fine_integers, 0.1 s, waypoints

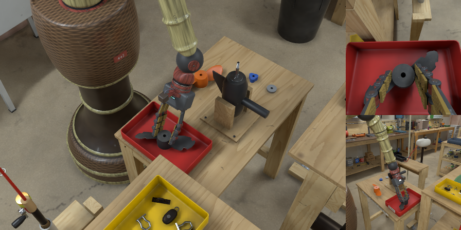R 557 -91 52, 7 -48 -88, -99 -15 0, 50. Camera 1144 -529 1162, -46 37 -81, 67 74 -4
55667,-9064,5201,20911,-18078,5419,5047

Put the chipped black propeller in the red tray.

55594,-9011,4994,20966,-18104,5404,6762
